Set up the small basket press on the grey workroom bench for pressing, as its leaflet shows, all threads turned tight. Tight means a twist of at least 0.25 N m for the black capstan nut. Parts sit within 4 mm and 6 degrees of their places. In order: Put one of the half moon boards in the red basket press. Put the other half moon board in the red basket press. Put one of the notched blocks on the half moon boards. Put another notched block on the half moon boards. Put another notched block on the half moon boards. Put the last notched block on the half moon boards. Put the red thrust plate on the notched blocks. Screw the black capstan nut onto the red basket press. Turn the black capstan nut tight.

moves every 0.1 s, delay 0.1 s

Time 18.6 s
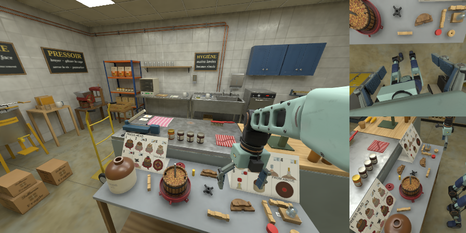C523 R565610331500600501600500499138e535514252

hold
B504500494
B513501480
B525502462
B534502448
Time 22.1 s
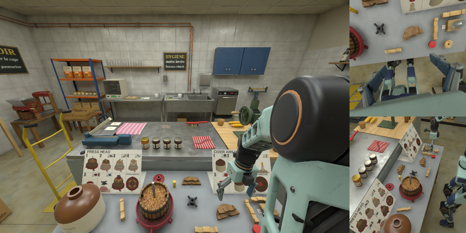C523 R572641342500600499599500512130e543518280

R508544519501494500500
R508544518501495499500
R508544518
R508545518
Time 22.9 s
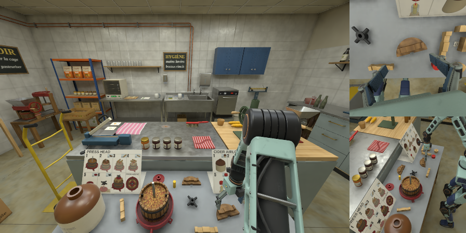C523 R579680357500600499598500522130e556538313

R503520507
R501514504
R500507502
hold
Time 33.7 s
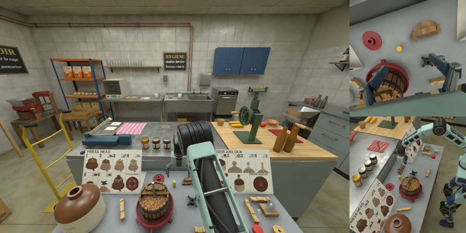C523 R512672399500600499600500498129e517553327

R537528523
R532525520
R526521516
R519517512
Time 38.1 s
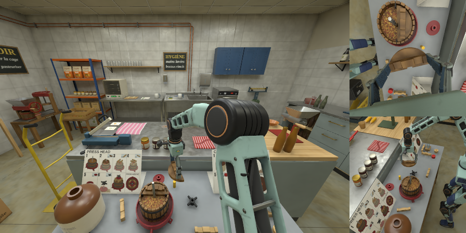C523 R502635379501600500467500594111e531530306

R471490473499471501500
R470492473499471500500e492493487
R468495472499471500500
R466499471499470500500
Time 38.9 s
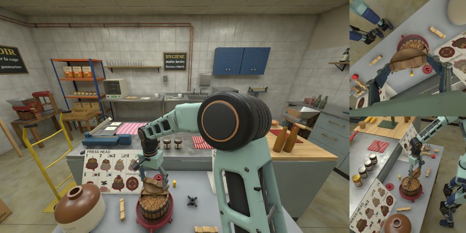C523 R474636356500600500405500531111e526525297

R494543501500476501500
R500539506500485501500
R503531506500494501500
R502521504
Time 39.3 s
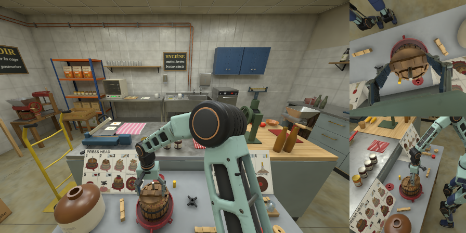C523 R472653356500600499400500502111e524531307

R502515502501500500500
hold
R500501500
hold
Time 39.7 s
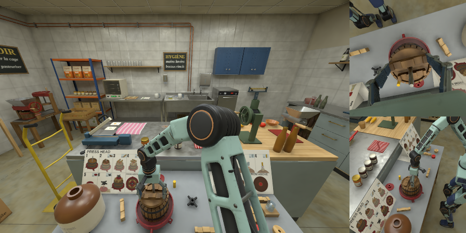C523 R472659357500600500400500501111e523534311

hold
R500500500
R501501502
R501502504
R501502504
R500502503
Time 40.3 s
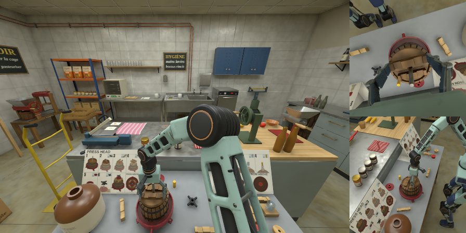C523 R472659358500600500400500501111e523535312

R500502502
R500503501
R500504501
R500504500
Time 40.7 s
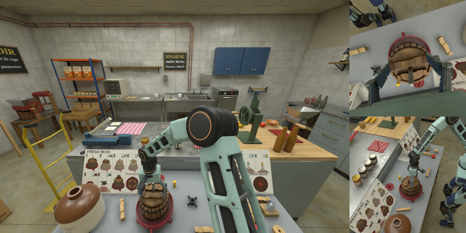C523 R472660359500600500400500501111e523536313

R500504500
R500505500
R500505500
R500504500
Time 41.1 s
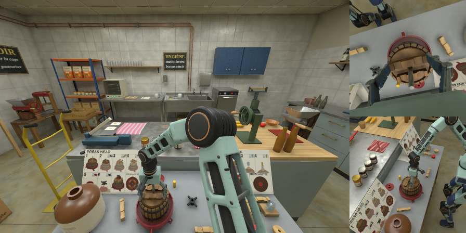C523 R472663359500600500400500501111e522537314

R500504500
R500505500
R500505500
R500504500
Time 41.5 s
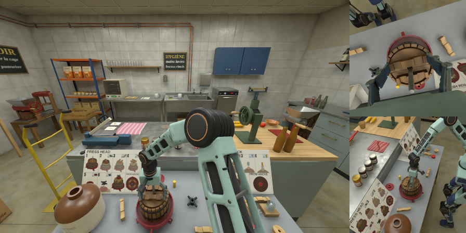C523 R472665359500600500400500502111e522538315

R500504500
R500504500
R500504500
hold
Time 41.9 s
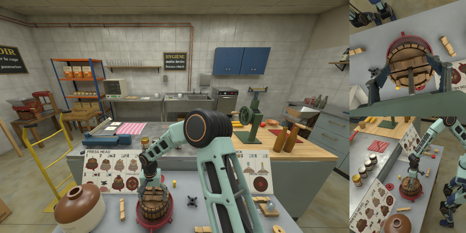C523 R472667359500600500400500502111e521539316

R500501499
hold
hold
R500501500499500500514
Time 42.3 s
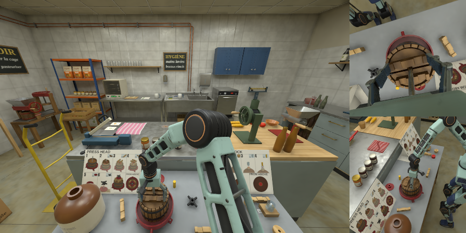C523 R472667359500600500400500501111e521539316

hold
R500501500
hold
hold
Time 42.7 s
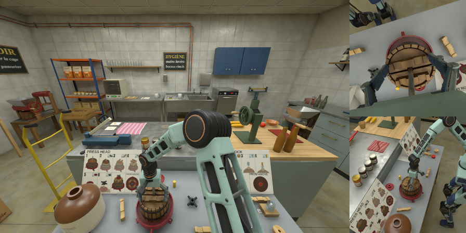C523 R472668359500600500400500501126e521539316

hold
R499495500
R496487500
R488481499500503501500
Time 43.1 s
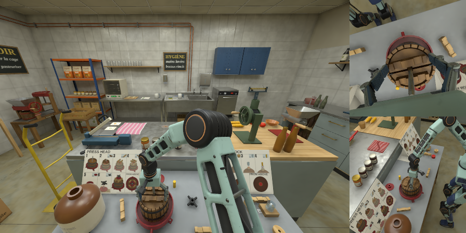C523 R472666359500600500400500501126e521539316

R476480498500508500500
R464485497500514500505
R456493498500520500500
R454502499500525500508
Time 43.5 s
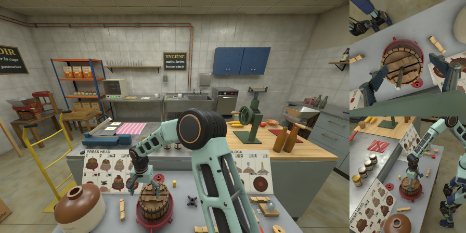C523 R460659358500600500401500517130e517537313

R454510501500527500500
R457519503500528500503
R462527506501528500500
R466533508501528500500
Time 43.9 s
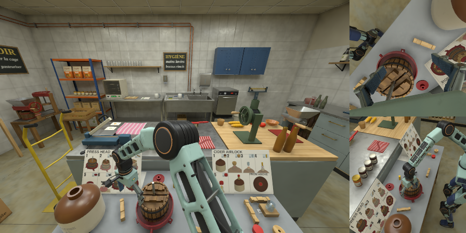C523 R441664359500600499417500556138e502545315

R469536508501527500500
R473537509501525501500
R476538508501523501500
R481536508501518501500
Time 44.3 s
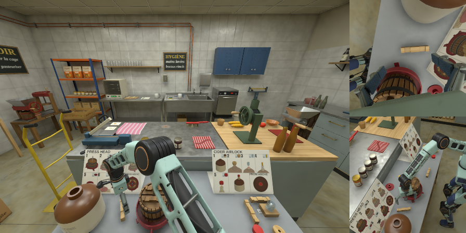C523 R428680363500600499445501584138e488560318

R486531506501511501500
R491524504501505501500
R496518503
R498511501
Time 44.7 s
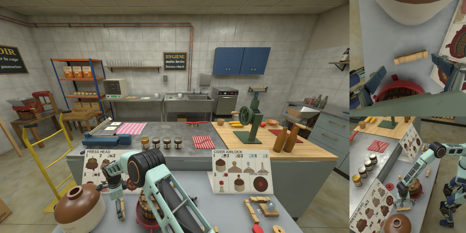C523 R422692365500600500458500591138e480573320

hold
hold
hold
hold
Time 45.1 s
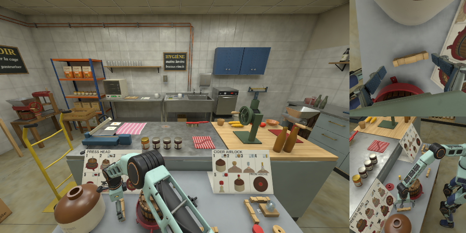C523 R422694365499600500458499591138e479575321

R499506504499500500500
R499513507
R499518506
R499519503
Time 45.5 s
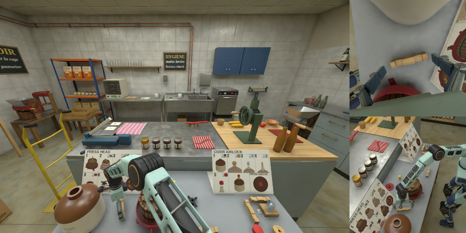C523 R421698367500600499458501591138e479579322

R500515501
R500510500
hold
hold
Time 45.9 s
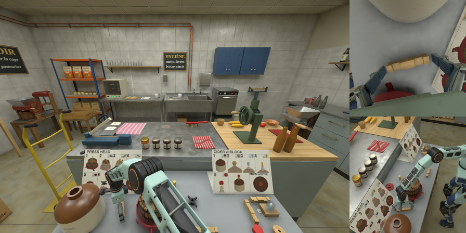C523 R421704368500600499458500591138e478584323

R500500500
R500500500500500500469
hold
hold
hold
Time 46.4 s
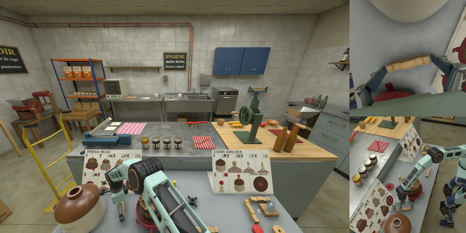C523 R421704368500600499458500591131e478584323

hold
hold
R500499500
R502490500
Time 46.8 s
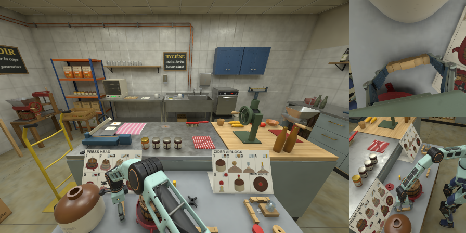C523 R421703368499600500458500591119e478584323

R505479500500501500500
R510468501500504500500
R515461501500508499500
R520455501499511499500
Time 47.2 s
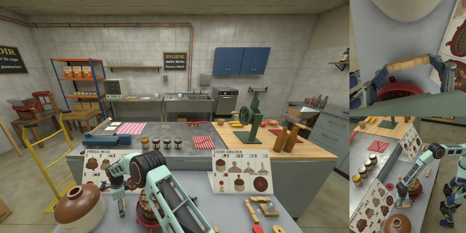C523 R424693368499600500462500593119e481576322

R523453501499512499500
R527453502500514500500
R529455502500514499500
R532456501499514499500
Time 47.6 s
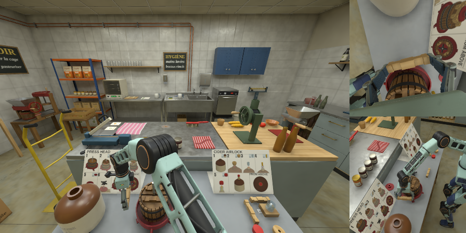C523 R435673368499600501481499598119e489558318

R536460501499513499500e522467485
R541468501499512500500
R542478501499510500500
R538492500499505499500
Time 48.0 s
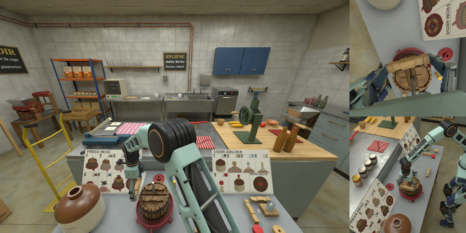C523 R451657368499600500500500600119e499543312

R530503499
R520509499
R512510500
R504507500
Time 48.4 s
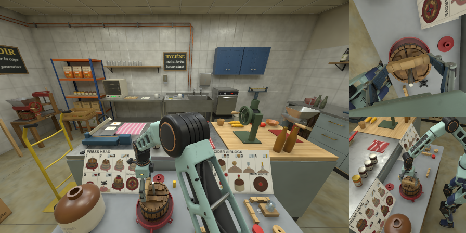C523 R463659368500600500502500600119e506539310

hold
R500500500
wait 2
R501501500
R503502499
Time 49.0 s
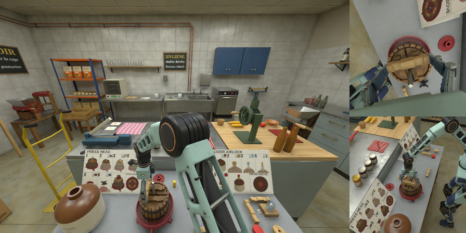C523 R464660368500600500502500600119e506539311

R503503499
R502503500
R501504500500501500500
R500505500
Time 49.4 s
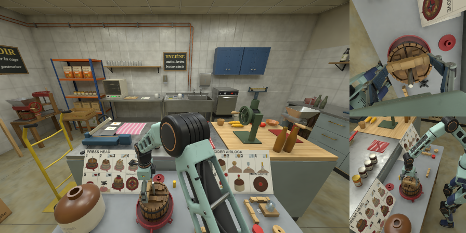C523 R465661368500600500502500600119e507539311

R500505500
R500504500
R500504500
R500505500
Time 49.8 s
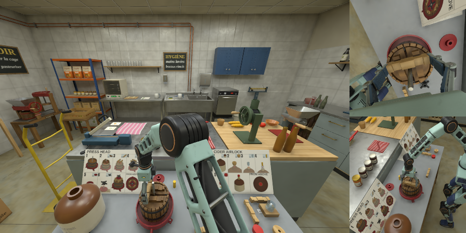C523 R465663368500600500503500600119e506540312

R500505500
R500504500
R500503500
R500502500
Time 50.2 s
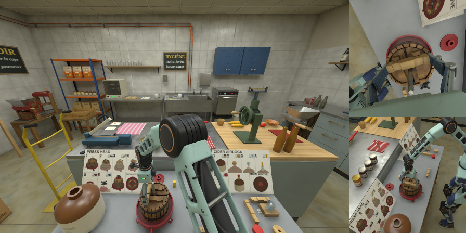C523 R465665368500600500503500600119e506541312

hold
hold
R500501500500500500514
hold
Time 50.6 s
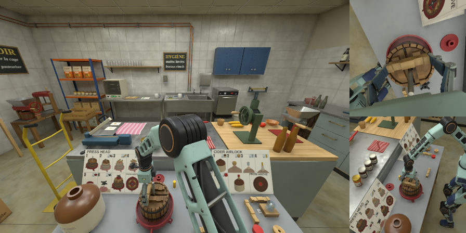C523 R465666368500600500503500600119e506541313

hold
hold
hold
hold
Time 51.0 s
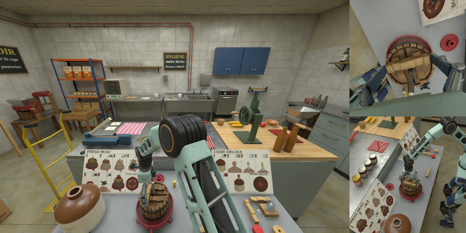C523 R465666368500600500503500600133e506541313

R502495500
R507487499
R517482497
R529482495
R540486494500501500489
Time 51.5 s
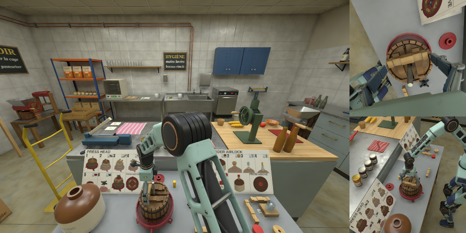C523 R468661367500600500503500600133e509538310

R548491493500504500500
R550496492500508500473
R550501491499512500500
R551505491499515499472
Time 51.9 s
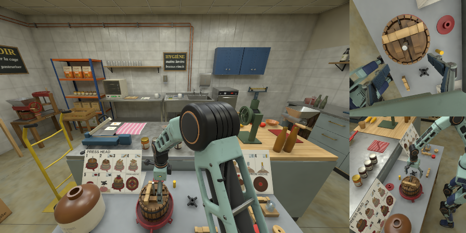C523 R488657364499600501509499600116e519530304

R552507491499517499500
R551509491500517499476
R551511492500518500500
R550511493500518500478
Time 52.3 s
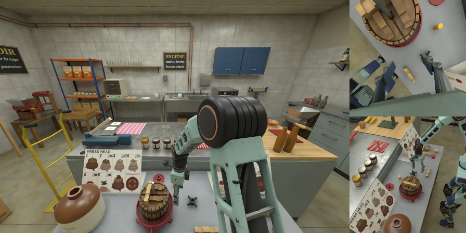C523 R510660360499600500533500594081e527527301

R549511493499519499500
R549512493499519499480
R549513494500519499500e512503506
R551514496500520499483e513505508
